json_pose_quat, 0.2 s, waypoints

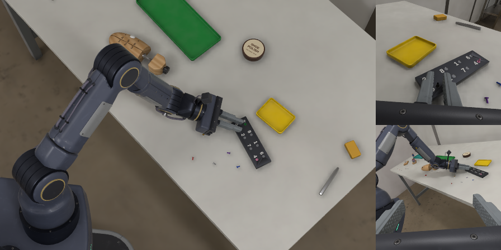R 465 -64 279, -18 94 -28, 96 10 -25, 110. L 550 479 29, 91 -10 -39, -11 -99 0, 14. Camera 511 -207 1767, -6 36 -93, 99 11 -2
{"right": {"position": [0.465, -0.064, 0.279], "rotation": [0.507, -0.589, -0.543, -0.318], "gripper": 0.110}, "left": {"position": [0.550, 0.479, 0.029], "rotation": [0.032, 0.834, -0.046, 0.550], "gripper": 0.014}}

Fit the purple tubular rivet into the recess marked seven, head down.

{"right": {"rotation": [0.507, -0.589, -0.543, -0.319]}, "left": {"position": [0.550, 0.479, 0.033], "rotation": [0.032, 0.833, -0.046, 0.550]}}
